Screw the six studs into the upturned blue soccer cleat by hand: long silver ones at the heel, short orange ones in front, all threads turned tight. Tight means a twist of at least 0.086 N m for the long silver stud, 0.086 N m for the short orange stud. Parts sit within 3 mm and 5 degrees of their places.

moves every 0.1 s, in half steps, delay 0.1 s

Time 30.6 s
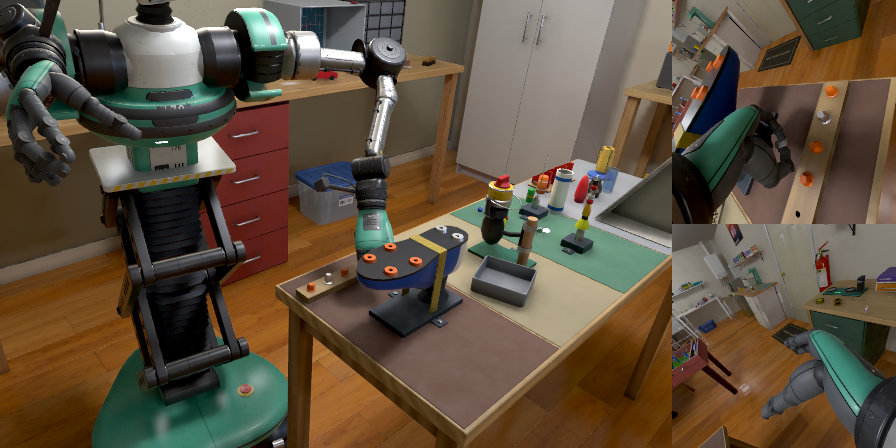C528 R437551390581553474473494404096t515488623i521606624m504606625r487607622l472604602e330567431 L523646472509600500496500600003t518466606i519442608m506455563r490457556l478458551e533560569

L472498473500462500500
L474500472499462498500
L473502471500460500500
L477506469500460500500
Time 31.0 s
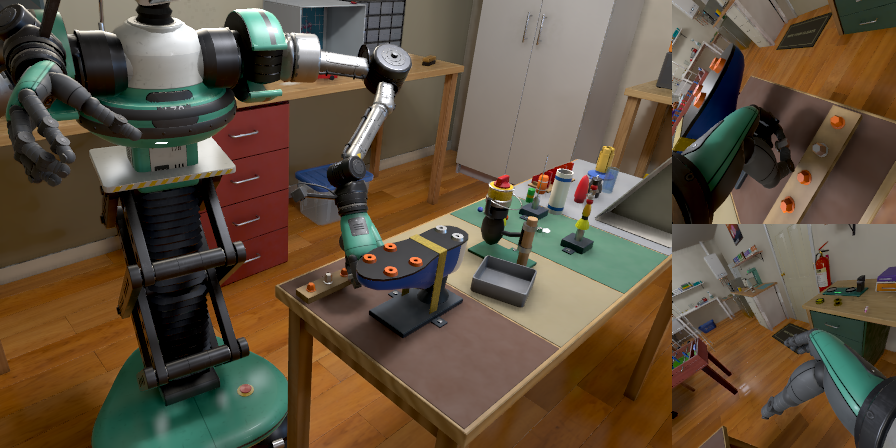C528 R437551390581553474473494404096t515488623i521606624m504606625r487607622l472604602e330568430 L517646467509600503469500595003t518466606i519442608m506455563r490457556l478458551e535562559

L483508468500462500500
L490514469500466500500
L498518472499470498500
L504518480499476498500
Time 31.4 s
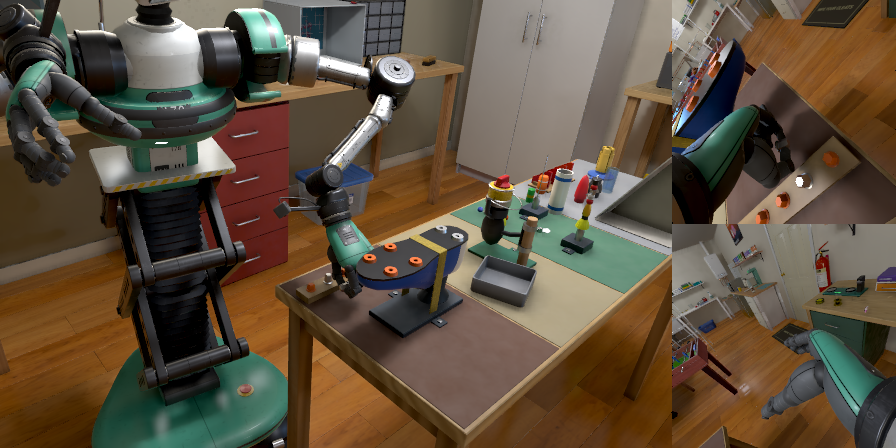C528 R437551389581553474473494404096t515488623i521606624m504606625r487607622l472604602e330568430 L514648461508600504447500585003t518466606i519442608m506455563r490457556l478458551e536566549

L507514486500482500500
L507510492500490500500
L506508495
L504510498
